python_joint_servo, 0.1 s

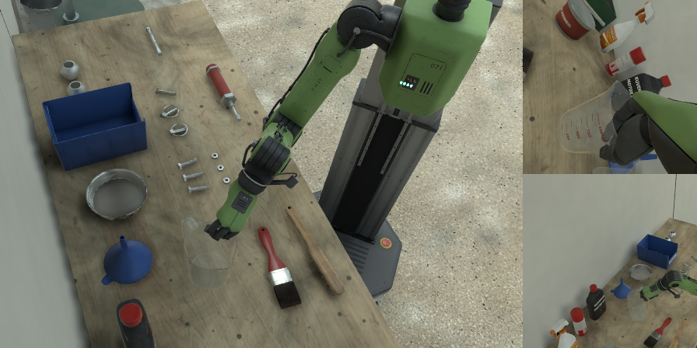R joints 19 18 116 -94 -12, 536 -306 124, 3 -42 -91, 100 7 0, 5, tips 15 37 125, 21 57 126, 4 57 126, -12 58 122. Torso joints 787. Camera 1081 -104 1173, -56 -13 -81, -36 93 10
arm.servo_j([0.324, 0.318, 2.020, -1.647, -0.213])
arm.gripper.move(0.005)
arm.move_thumb(0.015, 0.037, 0.125)
arm.move_index(0.021, 0.057, 0.126)
arm.move_middle(0.004, 0.057, 0.126)
arm.move_ring(-0.012, 0.058, 0.122)
torso.move(0.787)

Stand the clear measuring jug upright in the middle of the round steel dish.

arm.servo_j([0.326, 0.319, 2.021, -1.649, -0.213])
arm.gripper.move(0.000)
arm.move_thumb(0.015, 0.041, 0.125)
arm.move_index(0.021, 0.053, 0.126)
arm.move_middle(0.004, 0.053, 0.126)
arm.move_ring(-0.012, 0.054, 0.122)
